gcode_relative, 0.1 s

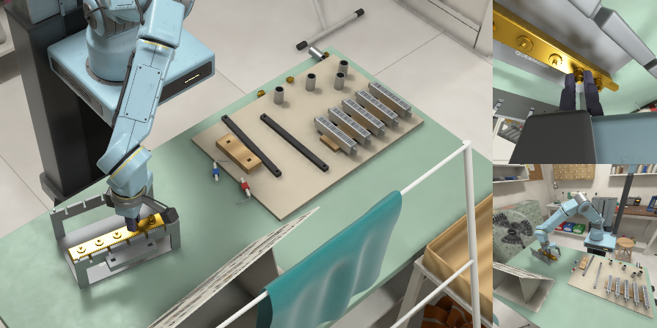R 540 -299 52, 0 0 -100, -55 83 0, 12. Camera 1408 -803 1369, -48 45 -75, 66 75 3

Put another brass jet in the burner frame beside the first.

G91 G1 X-1.4 Y0.8 Z0.0 A0.1 B0.0 C-12.7 S0.0
